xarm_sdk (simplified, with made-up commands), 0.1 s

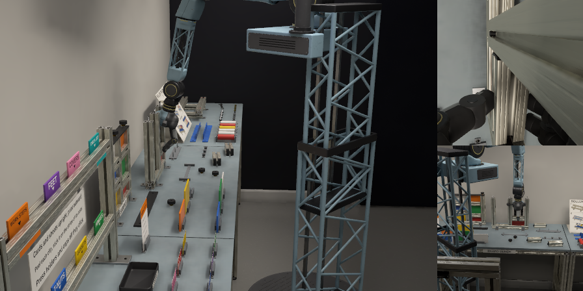R 700 248 900, 20 18 -96, 70 67 27, 32, tips 0 -28 175, 30 27 177, 0 27 177, -30 27 178. Base. Camera -1246 1717 1621, 70 -66 -28, -69 -73 1
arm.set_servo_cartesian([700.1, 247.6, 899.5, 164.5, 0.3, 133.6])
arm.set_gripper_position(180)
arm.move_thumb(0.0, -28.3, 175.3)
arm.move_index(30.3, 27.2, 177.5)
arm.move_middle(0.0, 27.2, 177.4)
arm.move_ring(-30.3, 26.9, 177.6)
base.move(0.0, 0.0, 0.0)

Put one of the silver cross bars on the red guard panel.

arm.set_servo_cartesian([700.1, 247.8, 895.1, 164.4, 0.4, 133.6])
arm.set_gripper_position(104)
arm.move_thumb(0.0, -24.8, 174.3)
arm.move_index(30.3, 25.7, 177.0)
arm.move_middle(0.0, 25.7, 176.9)
arm.move_ring(-30.3, 25.5, 177.2)
